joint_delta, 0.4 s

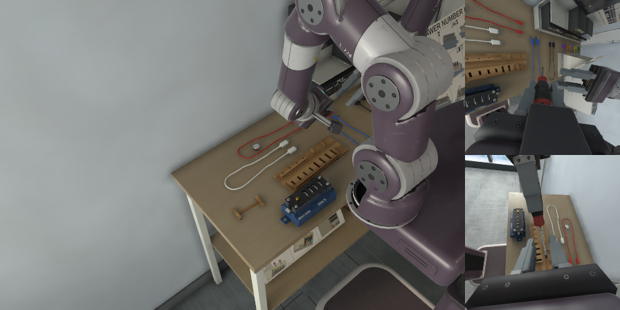R joints 6 5 50 112 87 46 -5, 367 -60 255, 21 71 -68, 96 0 29, 29. L joints 0 6 45 116 95 46 -98, 363 30 262, 21 -71 -67, -23 -70 67, 30. Torso joints 816. Base. Camera -156 618 940, 60 -34 -73, -59 -80 -11

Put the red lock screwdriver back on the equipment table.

R456527533462565490469500 L501500500500500501500470
